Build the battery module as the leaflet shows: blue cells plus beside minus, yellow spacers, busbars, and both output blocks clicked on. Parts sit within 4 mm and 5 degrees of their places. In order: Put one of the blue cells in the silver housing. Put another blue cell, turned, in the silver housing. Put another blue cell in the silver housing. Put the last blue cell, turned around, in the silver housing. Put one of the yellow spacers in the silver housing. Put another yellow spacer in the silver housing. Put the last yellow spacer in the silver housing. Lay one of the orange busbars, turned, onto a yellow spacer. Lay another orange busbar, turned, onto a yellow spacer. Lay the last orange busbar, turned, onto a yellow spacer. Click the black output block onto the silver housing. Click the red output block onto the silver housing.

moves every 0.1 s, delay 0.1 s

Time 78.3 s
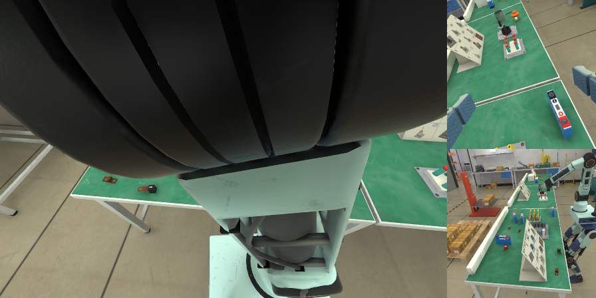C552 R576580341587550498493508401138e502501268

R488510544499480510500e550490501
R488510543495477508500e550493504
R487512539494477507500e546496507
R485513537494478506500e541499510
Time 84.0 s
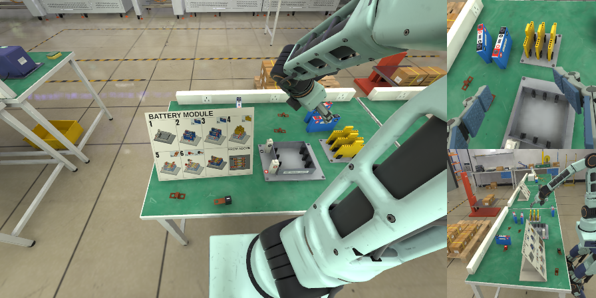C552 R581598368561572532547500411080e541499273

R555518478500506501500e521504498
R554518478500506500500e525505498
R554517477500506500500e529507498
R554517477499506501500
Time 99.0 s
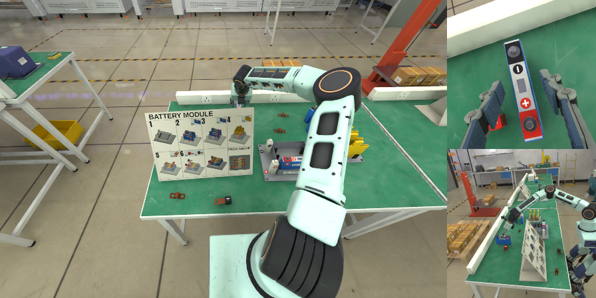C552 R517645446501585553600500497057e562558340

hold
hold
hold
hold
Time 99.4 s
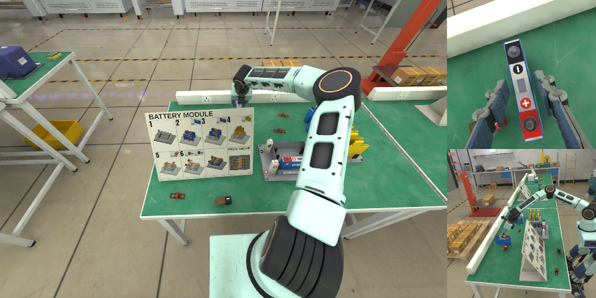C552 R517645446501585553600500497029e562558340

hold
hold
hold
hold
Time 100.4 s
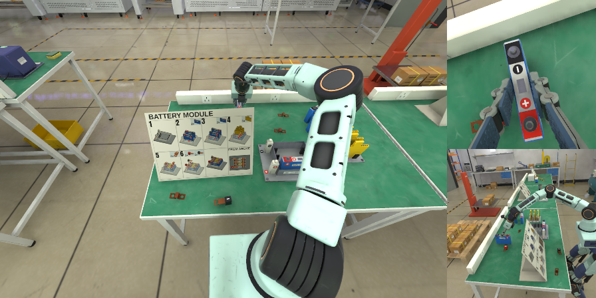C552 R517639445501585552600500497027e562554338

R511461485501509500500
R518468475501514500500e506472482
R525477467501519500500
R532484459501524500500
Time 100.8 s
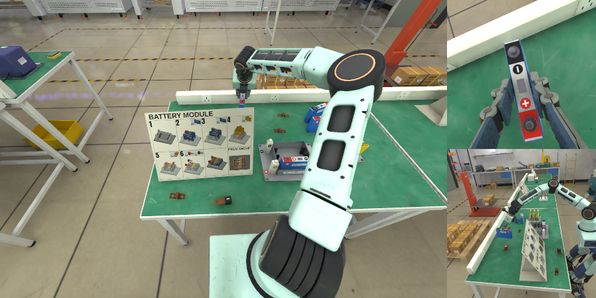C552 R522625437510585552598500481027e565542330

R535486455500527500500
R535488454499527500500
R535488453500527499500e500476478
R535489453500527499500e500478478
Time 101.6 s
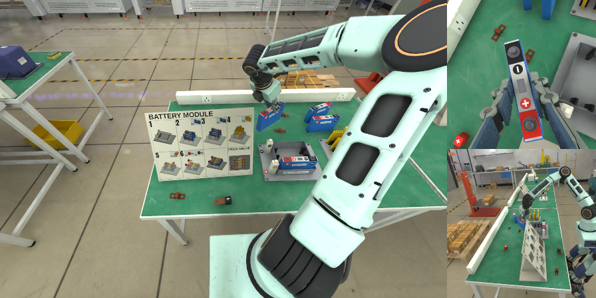C552 R552616398544585529554501416027e564520309

R534489454500527500500
R532492457500525500500
R528497461500522499500
R521507470500518499500
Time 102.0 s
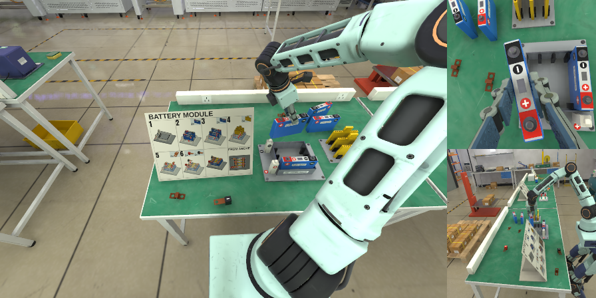C552 R565613381551585512523501403027e564515301

R514516480499512499500
R507522491499506500500
R502523497e508511512
R500517499
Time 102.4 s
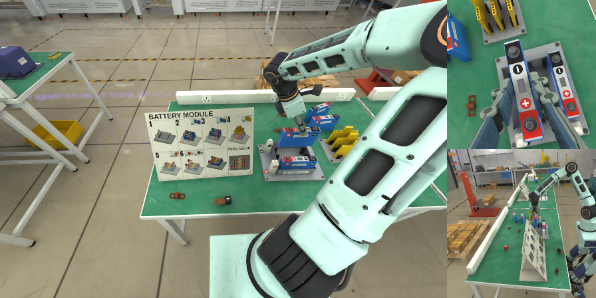C552 R572621372553585502503500400027e567517302

R500510499
R499502500
hold
hold
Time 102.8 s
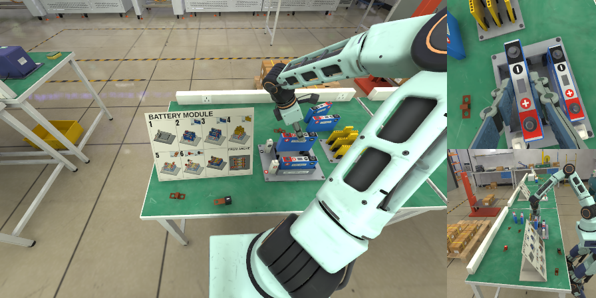C552 R572626372553585502504500400027e568519304

hold
R499498499500500499500
hold
R499500500
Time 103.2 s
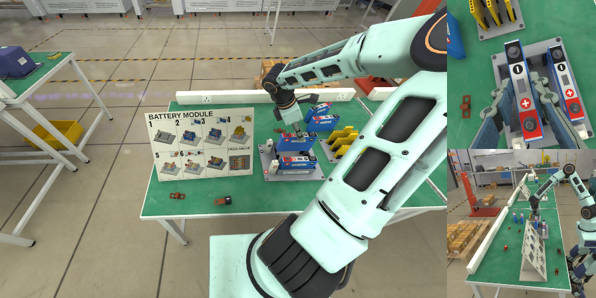C552 R572626372553585502504500400027e567519304

R500503500
R500508501501500499500
R500512501
R499515500
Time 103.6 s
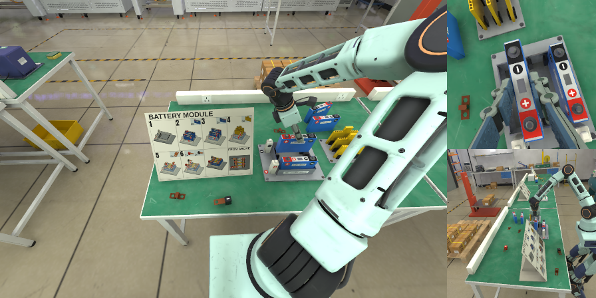C552 R572630372554584502504501400027e568520307

R500517499
R500517500
R499516500e506512510
R499513500e506511508
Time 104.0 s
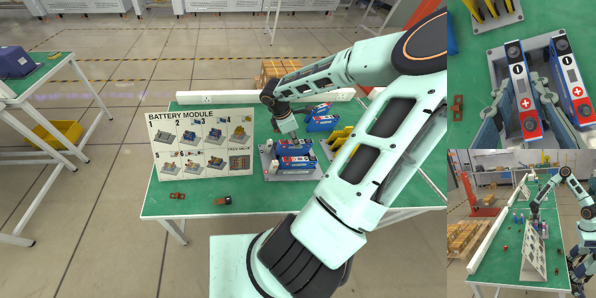C552 R572639372554584502504500400027e570525311

R500511500e503508507
R499506500e500504504
R499503500e499502503
Re499501502
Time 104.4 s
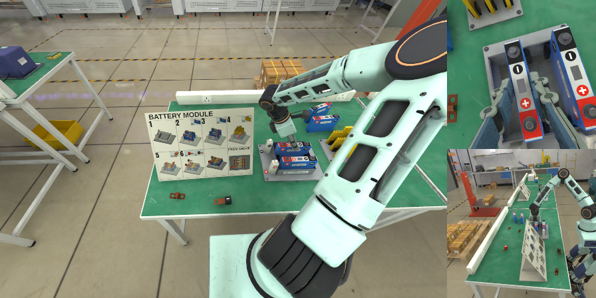C552 R572642372553584502504500400027e571527313

hold
hold
R499498500
hold
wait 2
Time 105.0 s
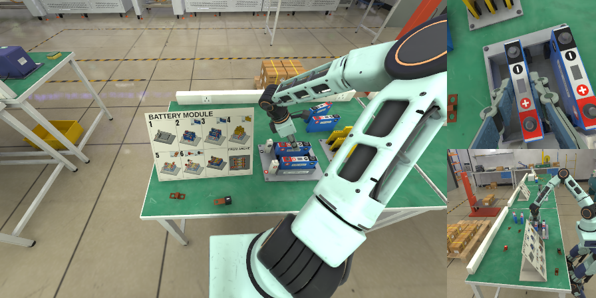C552 R572642372553584502504500400027e571527313

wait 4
R500500500500500500510
R500502500500500500504
R500503499
hold
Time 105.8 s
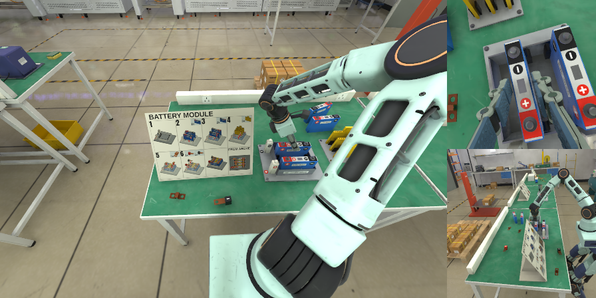C552 R572643372553585502504500400035e571528314

R500499499
R500494499
R500489500
R500482500
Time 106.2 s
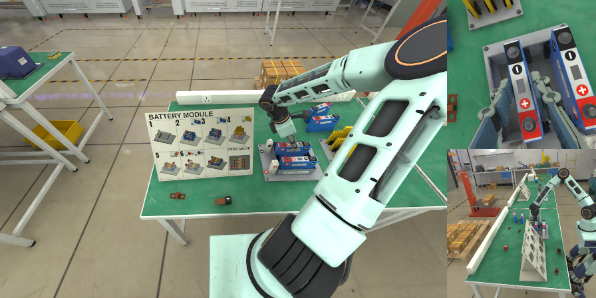C552 R572641372553585502504500400031e570526312

R501476502
R506474507500499499500
R512478514500498498500e501496494
R519485524500496498500e505505502
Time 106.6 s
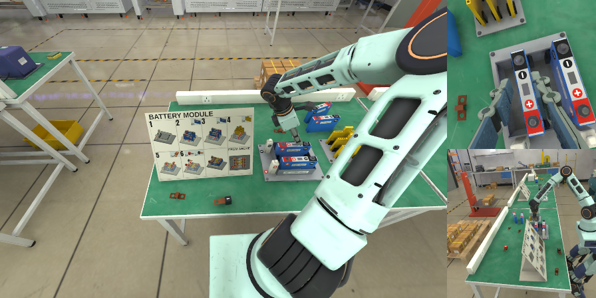C552 R574631374554584503505500400031e569522308

R525494532500495497500e507512509
R530499538500494496500
R531502541501493496526
R533502542501493496500
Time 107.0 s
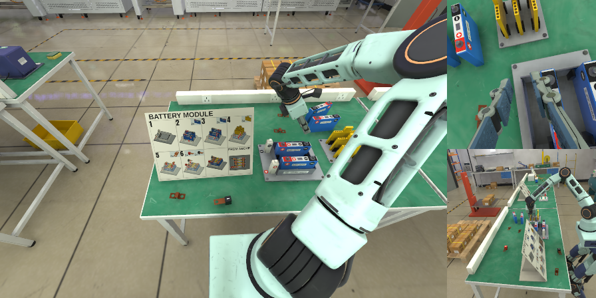C552 R585628389557582507512500401031e572528313

R533503542501493496500
R532503542502492496500
R532502542502492496500e507523515
R532502542502493496500e506525516
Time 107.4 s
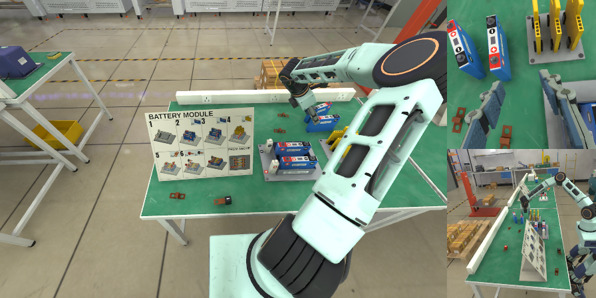C552 R600630407560579514523499403057e575538321

R533503543502493496500e504526517
R532503543502492495500e502527517
R532503542503492495500
R531504541503492496500
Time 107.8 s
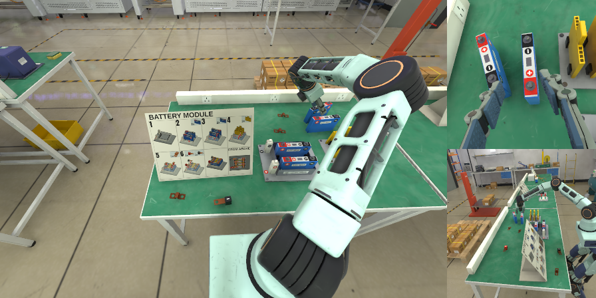C552 R614631425563575521532499405057e576551329

R530505539502493496500
R524508533502494497500
R517510525502495497500
R511509515502497498500
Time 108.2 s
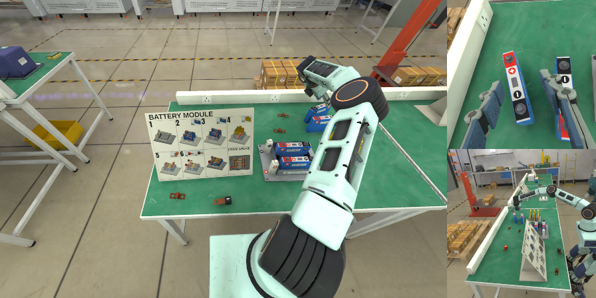C552 R626634440564572527540499408057e573565336

R504507508502498499500
R501504503
hold
R500500501
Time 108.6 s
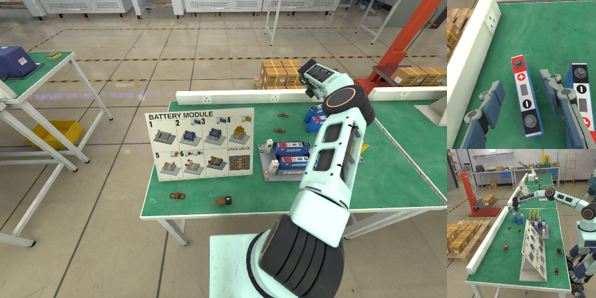C552 R628637443564571530542500409057e573567337

hold
R500500500
R500503500
R501506501
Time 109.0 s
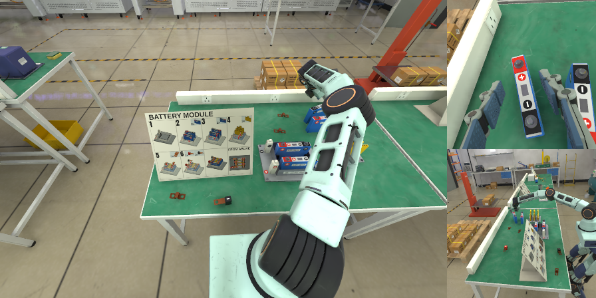C552 R628637443564571530542500409057e573568337

R502511502
R502514502
R502515502
R502514502
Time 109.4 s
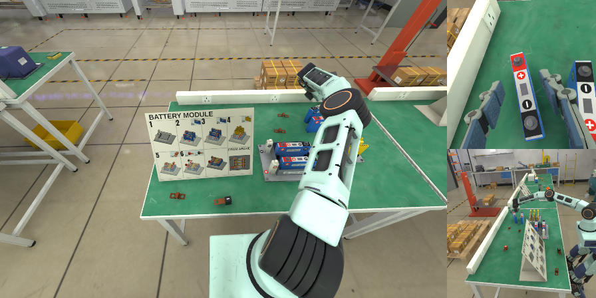C552 R629642444564571530542500409057e573572338

R501511502
R501507501
hold
hold
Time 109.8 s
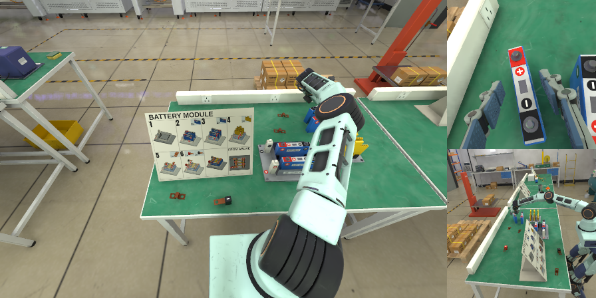C552 R629646444564571530542500409057e572574339

R500501500500500500460
hold
hold
hold
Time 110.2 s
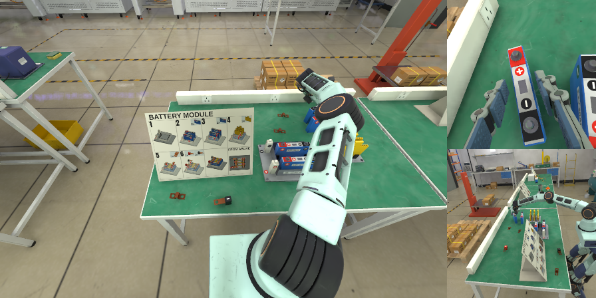C552 R629646445564571530542500409031e572574339

hold
hold
hold
hold
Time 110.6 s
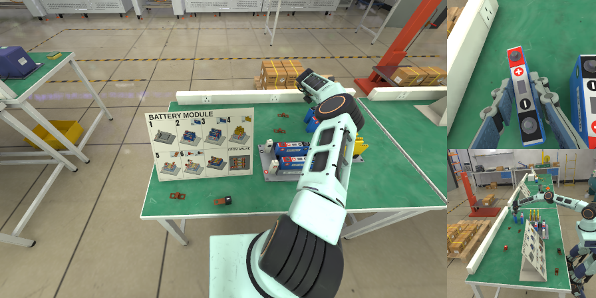C552 R629646444564571530542500409027e572574339

R500495500
R500488500
R500476500
R501463500
R499453499
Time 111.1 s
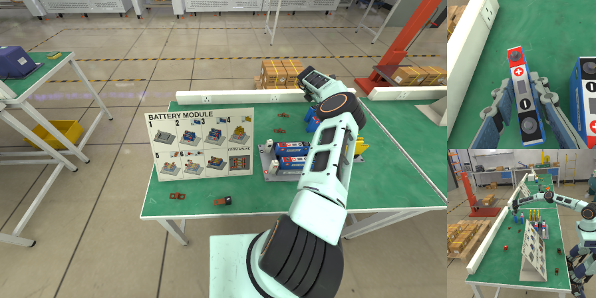C552 R629640444564571530542500409027e572570338

R498452498
R496455495500501499500
R493461490
R486470481501503499500
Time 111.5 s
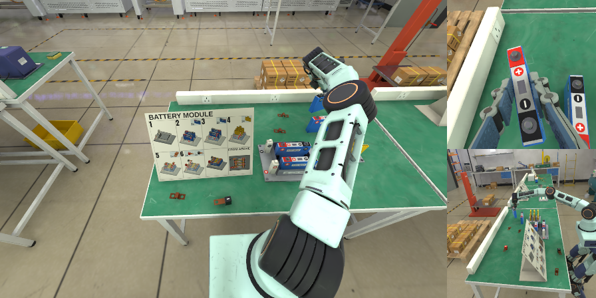C552 R628622443564571529542500409027e572560335

R481478471501504499500
R475486462500505500500
R471491458499506501500
R469494455499507500500
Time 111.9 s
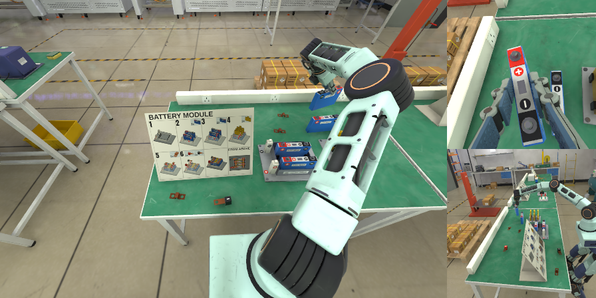C552 R621615432566570527537500407027e574546327

R469494455500507500500e497471478
R469494456500507500500
R470493456499507500500
R469493457499507500500
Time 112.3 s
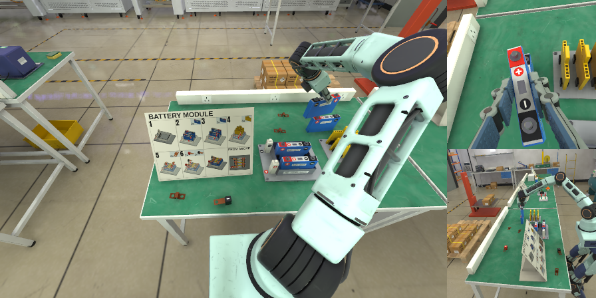C552 R606612411568570520528501404027e571529315

R469494455500507501500
R468494456500506501500
R468494455499507500500e488480483
R469494456499507499500
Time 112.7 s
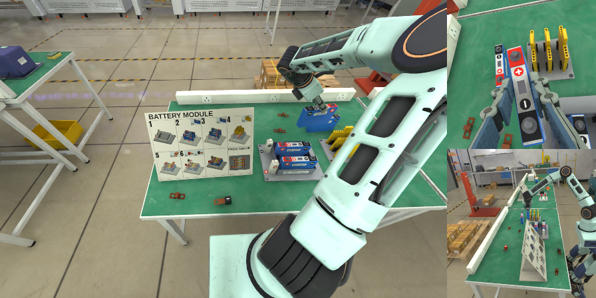C552 R593610392569571514519501402027e566519306

R469494457500507500500
R469494457500507500500
R470496458499506500500
R474503465499505500500e489491491
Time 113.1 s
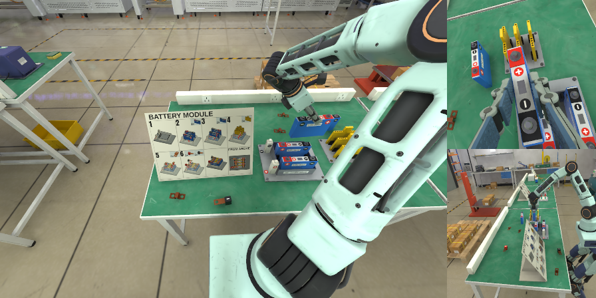C552 R580608373571571507509500400027e558511299

R480510473500505500500
R488520483
R493527491
R497529497
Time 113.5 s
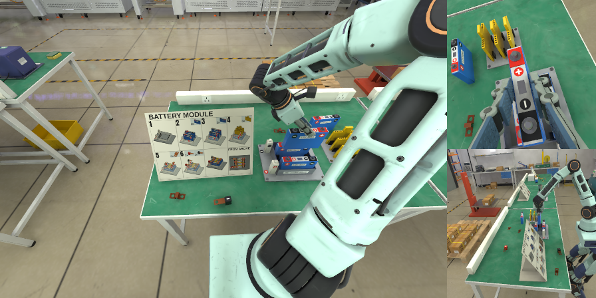C552 R573615363571570503504501400027e557512301

R498525499
R499517500
R499509500e506508509
R499503499e504505504
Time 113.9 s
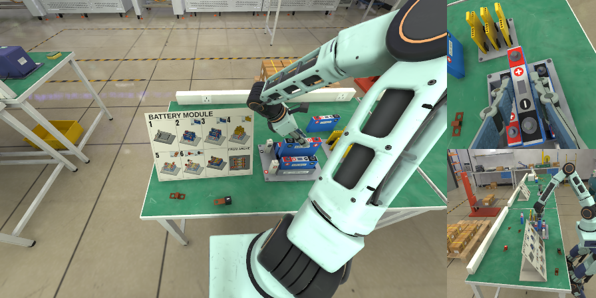C552 R572625362571571503504500400027e560517307

hold
hold
hold
R500501500
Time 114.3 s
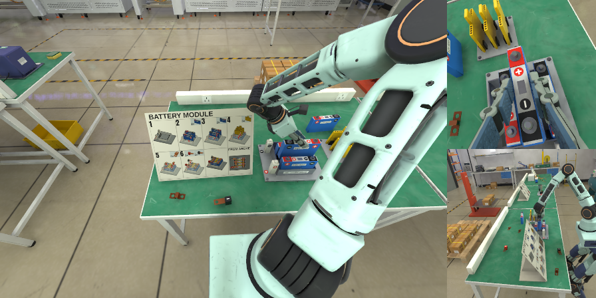C552 R572626362571571503504500400027e560517307

R500504500500501499500
R500508500
R499512500
R499516499
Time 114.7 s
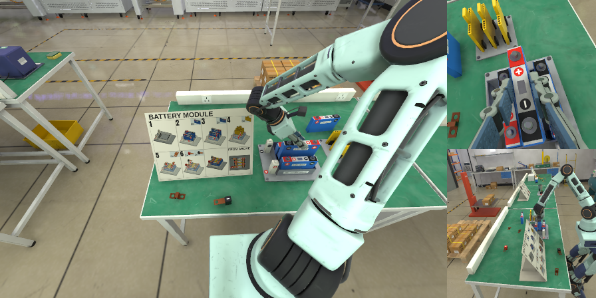C552 R572629362571570502503500400027e561520311

R499517500
R500517500
R499516500
R499515500
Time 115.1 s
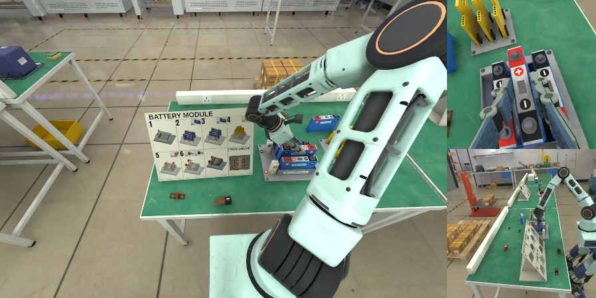C552 R572638362571570502503500400027e562525316

R499512500e505511508
R499508500e505508505
R500504500e502504503
Re500501502
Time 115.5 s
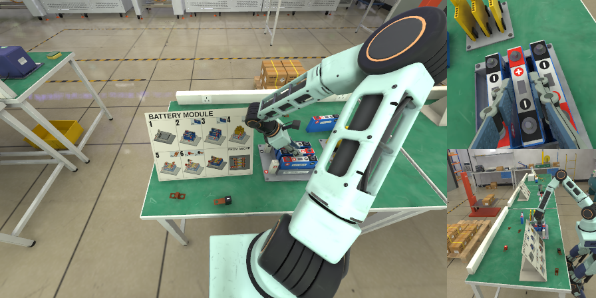C552 R572642362571570502503500400027e564528319

hold
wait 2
R499498500
hold
hold
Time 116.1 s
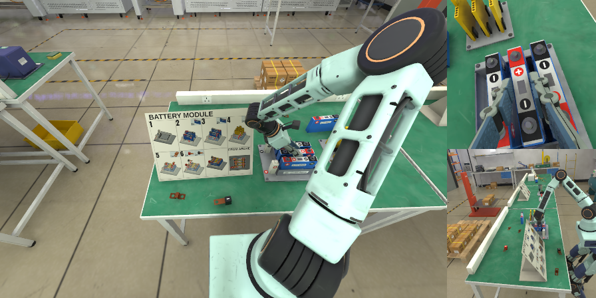C552 R572642362571570502503500400027e564528319

hold
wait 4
R500500500500500500510
R500502500500500500504
hold
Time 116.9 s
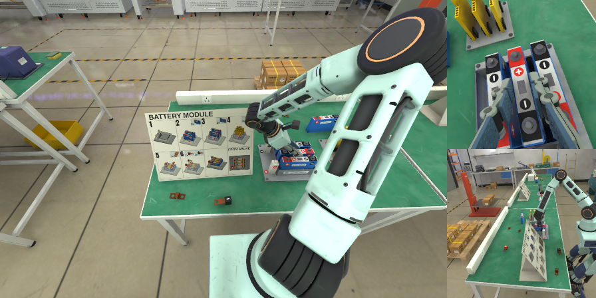C552 R572642362571570502503500400029e564528319

hold
R500501499
R500497499
R500492499
